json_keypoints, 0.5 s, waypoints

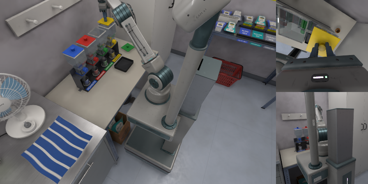R 626 -298 358, -1 0 -100, 50 -87 0, 24. Base. Camera -95 572 940, 27 -53 -80, -89 -46 0
{"arm": {"points": [627.2, -298.5, 478.4, 615.4, -279.2, 358.5, 637.4, -317.4, 358.3]}, "base": [0.0, 0.0, 0.000]}

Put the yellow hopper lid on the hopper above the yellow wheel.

{"arm": {"points": [631.5, -300.6, 476.0, 621.9, -284.8, 356.0, 639.9, -316.1, 355.9]}}
